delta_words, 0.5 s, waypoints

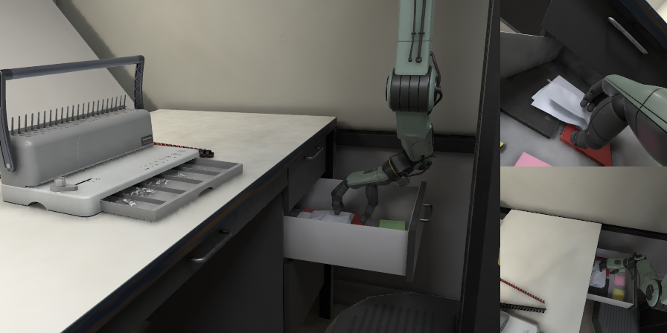R 284 552 1394, -24 97 11, -89 -26 37, 58, tips 19 18 149, 27 95 150, 5 95 150, -16 95 145. Camera 619, -1 27 96, 100 3 0

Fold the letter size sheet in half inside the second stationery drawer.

R right 9 up 35 near 4 tipaway 3 tipleft 6 open 1t500500500i500500500m500500500r500500500
